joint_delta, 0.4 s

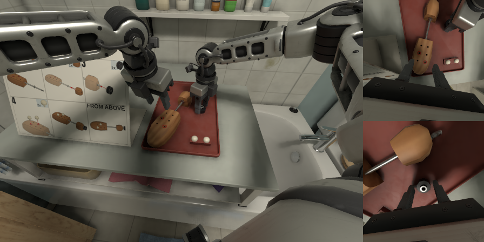R joints 103 49 -123 86 -79 68 6, 493 -309 28, 0 0 -100, 44 -90 0, 47. L joints 102 0 -96 81 -85 71 -151, 451 -122 148, 17 -23 -96, -79 -61 0, 47. Torso joints 372. Base. Head -26 46. Camera 112 -35 426, 62 -30 -72, -43 -90 0

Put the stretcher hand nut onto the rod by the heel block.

R499500500501499498500460 B500500500 E500500
